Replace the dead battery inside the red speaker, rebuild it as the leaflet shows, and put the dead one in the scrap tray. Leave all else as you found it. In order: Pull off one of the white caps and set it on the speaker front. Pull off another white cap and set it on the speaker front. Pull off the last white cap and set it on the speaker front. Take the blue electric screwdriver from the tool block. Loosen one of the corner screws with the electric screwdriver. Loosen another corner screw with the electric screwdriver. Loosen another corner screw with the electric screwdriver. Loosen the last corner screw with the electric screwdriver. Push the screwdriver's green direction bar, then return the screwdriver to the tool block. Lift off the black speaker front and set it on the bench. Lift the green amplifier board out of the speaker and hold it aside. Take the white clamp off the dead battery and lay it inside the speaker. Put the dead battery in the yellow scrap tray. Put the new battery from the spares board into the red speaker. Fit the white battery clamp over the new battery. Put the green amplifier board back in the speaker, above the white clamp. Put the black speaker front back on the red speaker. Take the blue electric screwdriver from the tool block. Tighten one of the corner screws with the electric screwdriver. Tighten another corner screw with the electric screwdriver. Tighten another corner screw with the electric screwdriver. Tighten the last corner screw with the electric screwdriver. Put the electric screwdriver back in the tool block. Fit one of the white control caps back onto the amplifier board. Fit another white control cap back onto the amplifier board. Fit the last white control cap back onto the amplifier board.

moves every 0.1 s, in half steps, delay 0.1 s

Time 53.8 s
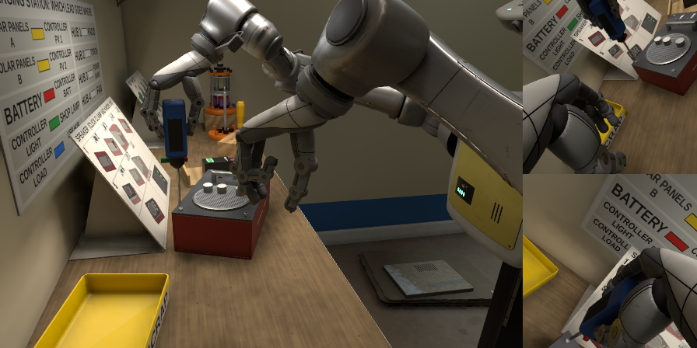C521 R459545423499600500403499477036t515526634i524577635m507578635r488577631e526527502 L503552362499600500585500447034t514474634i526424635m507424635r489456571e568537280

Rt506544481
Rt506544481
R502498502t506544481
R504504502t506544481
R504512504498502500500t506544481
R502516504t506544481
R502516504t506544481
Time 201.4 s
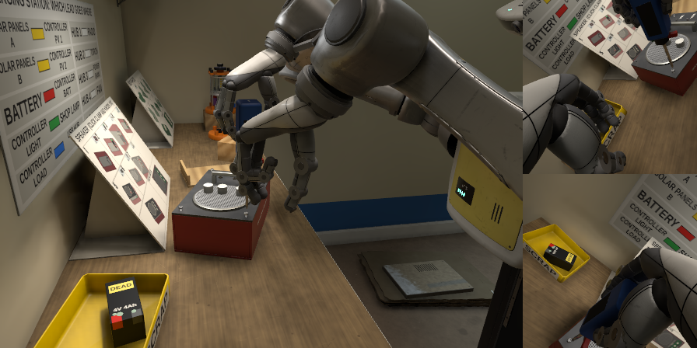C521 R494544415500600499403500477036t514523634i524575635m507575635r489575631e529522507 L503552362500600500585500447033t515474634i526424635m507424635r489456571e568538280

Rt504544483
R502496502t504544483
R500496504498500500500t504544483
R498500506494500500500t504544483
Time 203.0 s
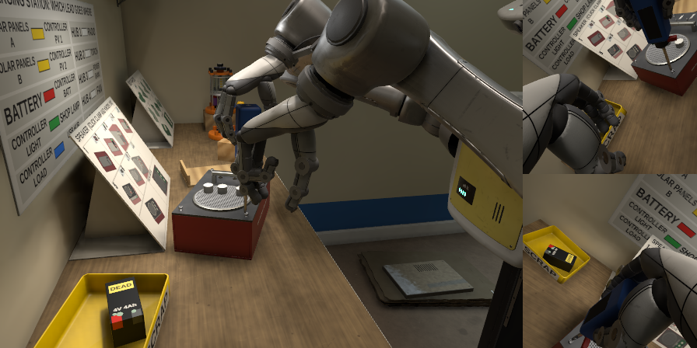C521 R493546416499600497402499478036t514523634i524575635m507575635r488574631e529524509 L504552362500600500585500447033t515474634i526424635m507424635r489456571e567538280

Rt505545482
Rt505545482
Rt505545482
Rt505545482
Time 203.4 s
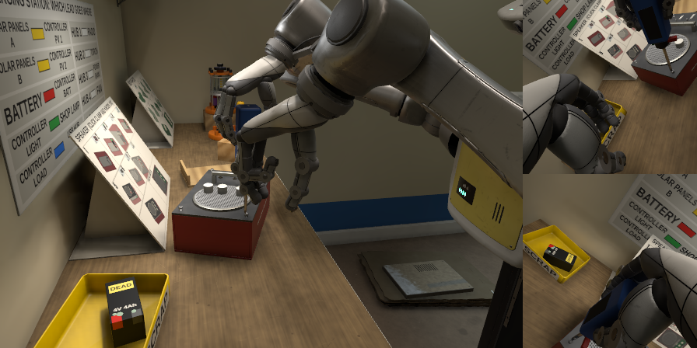C521 R493546416499600497402499478036t514523634i524575635m507575635r488574631e529525509 L504552362500600500585500447033t515474634i526424635m507424635r489456571e567538280

Rt505545482r501494499
Rt505545482
R500520502t505545482
Rt505545482
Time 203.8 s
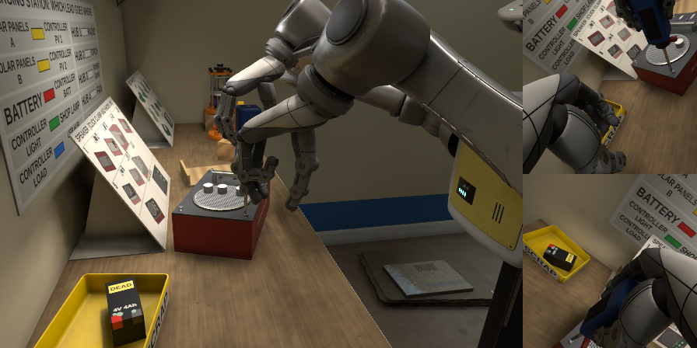C521 R493547416499600497402499478036t514523634i524575635m507575635r488574631e529525509 L504552362500600500585500447033t515474634i526424635m507424635r489456571e567538280

Rt505545482
R500520504t505545482
Rt505545482
Rt505545482
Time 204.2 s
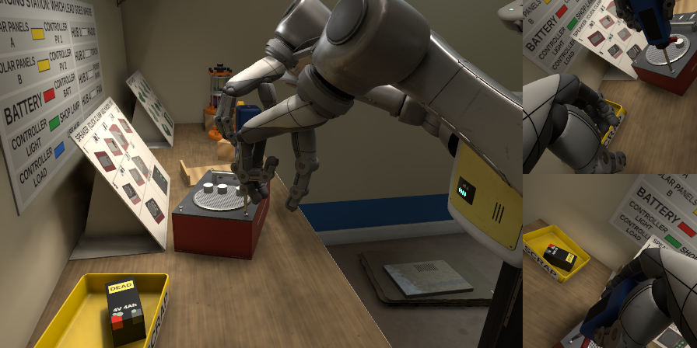C521 R493547416499600497402499478036t514523634i524575635m507575635r488574631e529525509 L504552362500600500585500447033t515474634i526424635m507424635r489456571e567538280

Rt505545482
R500520502t505545482
Rt505545482
Rt505545482
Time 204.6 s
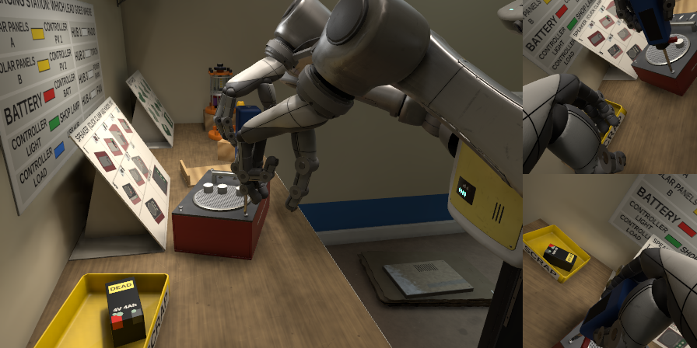C521 R493547416499600497402499478036t514523634i524575635m507575635r488574631e529525509 L504552362500600500585500447033t515474634i526424635m507424635r489456571e567538280

Rt505545482
Rt505545482
Rt505545482
Rt505545482
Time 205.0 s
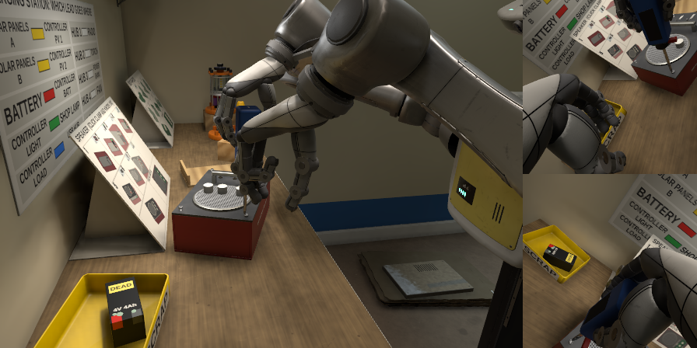C521 R493547416499600497402498478036t514523634i524575635m507575635r488574631e529525509 L504552362500600500585500447033t515474634i526424635m507424635r489456571e567538280

Rt505545482
Rt505545482
Rt505545482
Rt505545482
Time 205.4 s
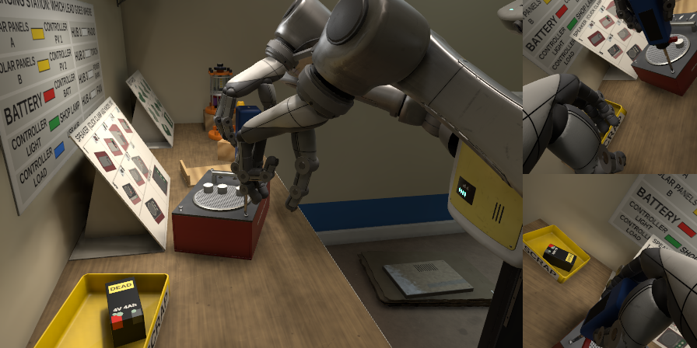C521 R493547416499600497402499478036t514523634i524575635m507575635r488574631e529525509 L504552362500600500585500447033t515474634i526424635m507424635r489456571e567538280

Rt505545482
Rt505545482
Rt505545482
Rt505545482
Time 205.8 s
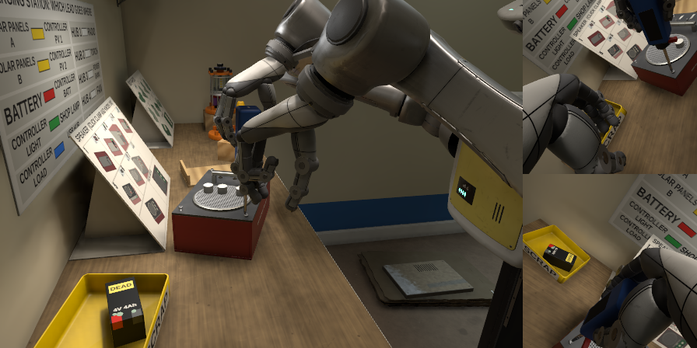C521 R493547416499600497402498478036t514523634i524575635m507575635r488574631e529525509 L504552362500600500585500447033t515474634i526424635m507424635r489456571e567538280

Rt505545482
Rt505545482
Rt505545482
Rt505545482
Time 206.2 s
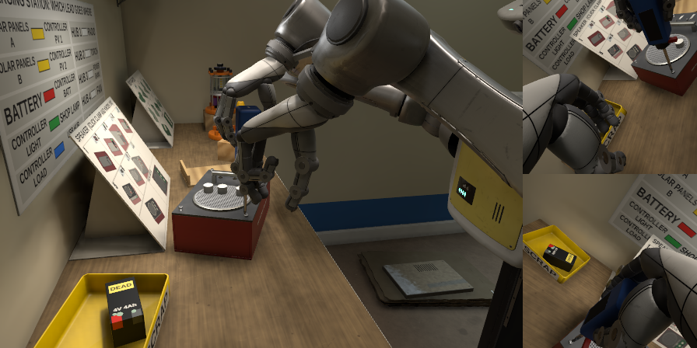C521 R493547416499600497402498478036t514523634i524575635m507575635r488574631e529525509 L504552362500600500585500447033t515474634i526424635m507424635r489456571e567538280

Rt505545482
Rt505545482
Rt505545482
Rt505545482
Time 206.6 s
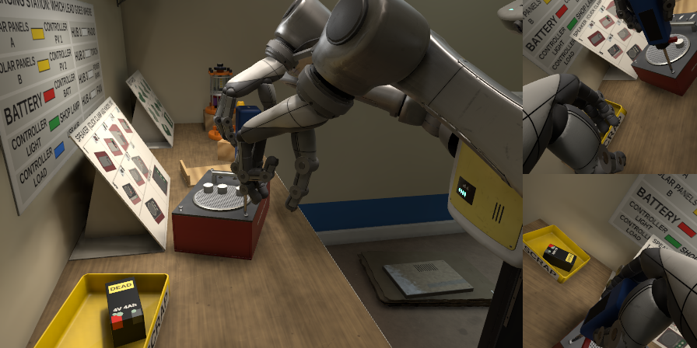C521 R493547416499600497402498478036t514523634i524575635m507575635r488574631e529525509 L504552362500600500585500447033t515474634i526424635m507424635r489456571e567538280

R500514504t505545482
R500506504t505545482
R502502504500494498500t505545482
R504502504500480500500t505545482
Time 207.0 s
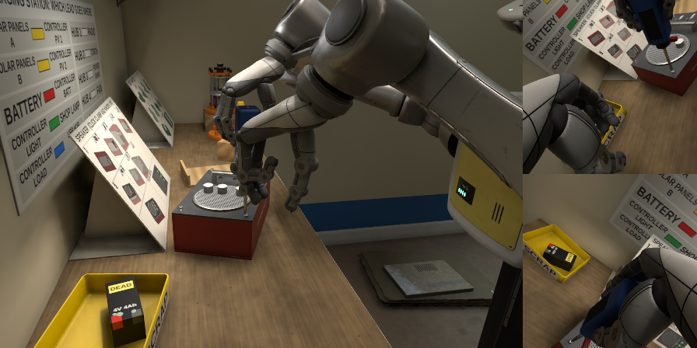C521 R493547416500600497403499477036t514523634i524575635m507575635r488574631e529525509 L503552362500600500585500447033t515474634i526424635m507424635r489456571e567538280

R504498504500474500500t505545482
R504494504500482500500t505545482
R500484502498490498500t505545482
R492468503t505545482r500493498
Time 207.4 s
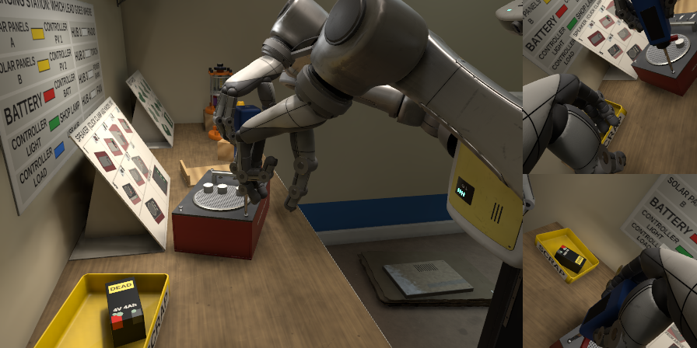C521 R493545417501600497407500463036t514523634i524575635m507575635r488575631e530526511 L503552362500600500585500447033t515474634i526424635m507424635r489456571e568538280

R470464506500504500500t505545482
R441476511500510502500t505545482
R417490515500512502500t505545482
R407496519500512500500t505545482
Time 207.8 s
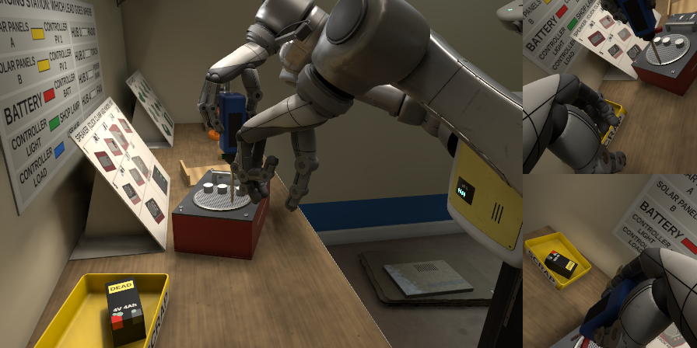C521 R481541418501600497405500468036t514523634i524575635m507575635r488574631e529524508 L504552362500600500585500447033t515474634i526424635m507424635r489456571e568538280

R405496520500512502500t505545482e490500473
R411494517500512502500t505545482e492498473
R427500516500510502500t505545482e490506473
R453514510498508504500t505545482e493514487
